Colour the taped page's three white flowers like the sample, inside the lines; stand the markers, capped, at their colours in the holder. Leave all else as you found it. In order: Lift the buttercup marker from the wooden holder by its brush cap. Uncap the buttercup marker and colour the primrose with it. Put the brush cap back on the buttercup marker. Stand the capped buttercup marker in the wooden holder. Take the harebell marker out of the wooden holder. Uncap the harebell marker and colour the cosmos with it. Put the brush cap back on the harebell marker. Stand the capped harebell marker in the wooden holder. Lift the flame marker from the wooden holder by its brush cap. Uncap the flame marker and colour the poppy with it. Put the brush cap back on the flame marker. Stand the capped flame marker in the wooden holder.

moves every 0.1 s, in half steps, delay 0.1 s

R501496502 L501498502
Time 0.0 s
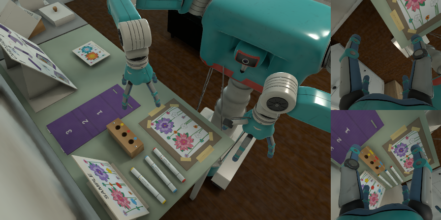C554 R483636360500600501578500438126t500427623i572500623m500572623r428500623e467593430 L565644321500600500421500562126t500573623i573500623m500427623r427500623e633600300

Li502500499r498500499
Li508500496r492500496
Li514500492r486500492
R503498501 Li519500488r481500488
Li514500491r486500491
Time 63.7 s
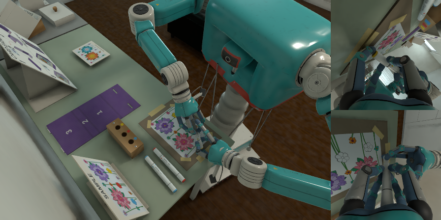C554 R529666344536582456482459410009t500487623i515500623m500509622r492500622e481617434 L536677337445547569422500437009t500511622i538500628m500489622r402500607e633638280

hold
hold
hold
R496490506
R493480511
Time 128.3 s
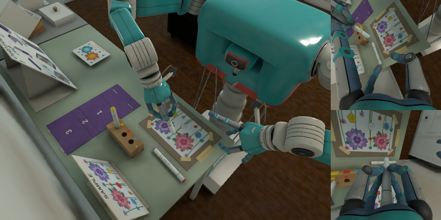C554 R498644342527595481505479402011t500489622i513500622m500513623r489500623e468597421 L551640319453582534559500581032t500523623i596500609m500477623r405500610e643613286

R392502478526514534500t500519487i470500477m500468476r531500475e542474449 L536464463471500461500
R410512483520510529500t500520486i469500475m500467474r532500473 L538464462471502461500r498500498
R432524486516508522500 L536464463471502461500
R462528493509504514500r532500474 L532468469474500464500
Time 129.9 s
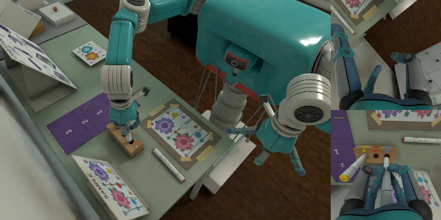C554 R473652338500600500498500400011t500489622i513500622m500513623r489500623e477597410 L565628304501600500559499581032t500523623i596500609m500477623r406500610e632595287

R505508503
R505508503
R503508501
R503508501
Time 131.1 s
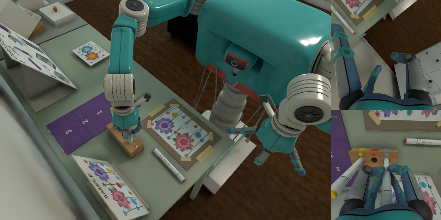C554 R473660338500600500498500400011t500489622i513500622m500513623r489500623e477601410 L565628304501600500559500581032t500523623i596500609m500477623r406500610e632595287

R503508501
R501508502
R501508502
R502508499
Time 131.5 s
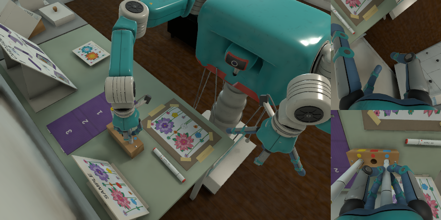C554 R473662338500600500498500400011t500489622i513500622m500513623r489500623e476603410 L565628304501600500559500581032t500523623i596500609m500477623r406500610e632595287

R502508499
R501508502
R501510502
R501510502
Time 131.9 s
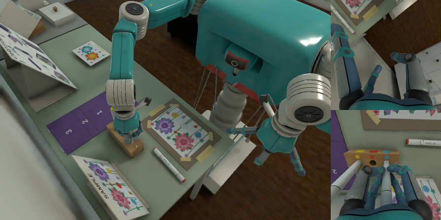C554 R473665338500600500498500400011t500489622i513500622m500513623r489500623e476604410 L565628304501600500559500581032t500523623i596500609m500477623r406500610e632595287

R503508501
R501506502
R501496502t500516490i473500481m500472481r527500480
hold
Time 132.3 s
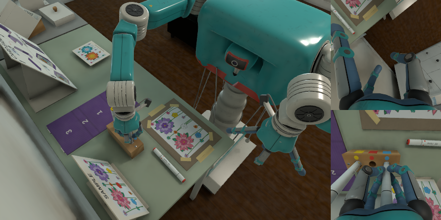C554 R473665338499600500498500400011t500489622i513500622m500513623r489500623e476605410 L565628304501600500559500581032t500523623i596500609m500477623r406500610e632595287

hold
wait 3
Rt500509495i484500491m500483491r516500491
Rt500501499i498500499m500498499r502500499 L499498503
Rt500499500i501500500m500501500r499500500 L489504506
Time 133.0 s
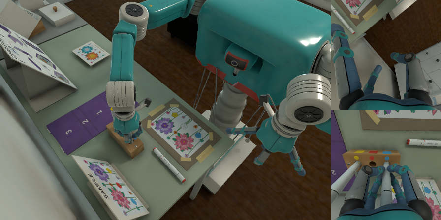C554 R473665338500600500498500400012t500488622i513500623m500514623r488500623e476605410 L565628304501600500559500581032t500523623i596500609m500477623r406500610e632595287

R500496500t500498500i502500500m500502500r498500500 L475512512500502500500e475494502
R500496500t500497499i503500499m500503499r497500499 L450526522499506498500e451494503
R503494501t500493500i507500500m500507499r491500499 L429538534497508499500e422506506
R503484501t500486501i514500501m500513500r485500500 L412550539497508499500
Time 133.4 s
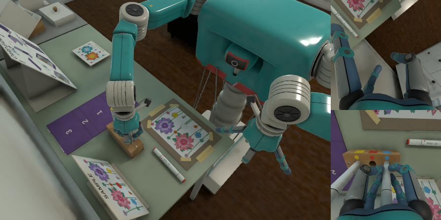C554 R473665338500600500498500400020t500484622i517500622m500517623r484500623e476605410 L555634308502600499562499579032t500523623i596500609m500477623r406500610e621595287

R501466502i512500501 L404552542497508497500
R501436502 L401554545497510497500
R501410502t500497500i503500500m500503500 L401554545497510499500
R501390504t500498500 L403554544497510499500i501500499
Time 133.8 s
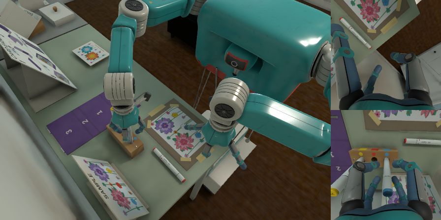C554 R473650338500600500498500400043t500472623i528500623m500528623r472500623e477599410 L530648318505600497567499574032t500523623i596500609m500477623r406500610e597601293

R504388511e509438508 L403554544497510499500
R502410546 L401554545496508499500
R504442583 L404552542496508499500
R502468609 L414546538497508499500
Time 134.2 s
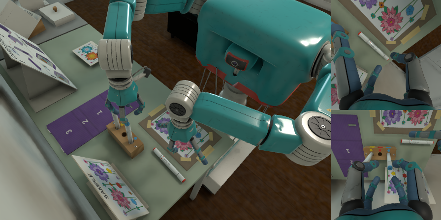C554 R474634347499600499498499400044t500471623i528500623m500528623r471500623e473587419 L511659325506600495571499570032t500523623i595500610m500477623r406500610e577607307

R502480617 L430538531498508501500
R505486618 L454524521498506501500
R505488618 L473514513
R503488619e477488612 L487504506
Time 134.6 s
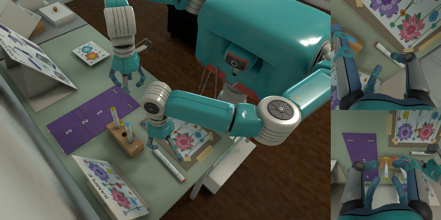C554 R474631372499600499498499400044t500471623i528500623m500528623r471500623e462585444 L500666330507600493574499567032t500523623i595500610m500477623r406500610e566610318

R503488615e488486611
R506488603
R504490585
R502492558
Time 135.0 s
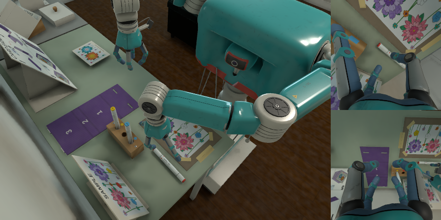C554 R474629394499600499498499400044t500471623i528500623m500528623r471500623e461582465 L499666330507600493574499567032t500523623i595500610m500477623r406500610e566610319

R501494535
R501496516
hold
hold
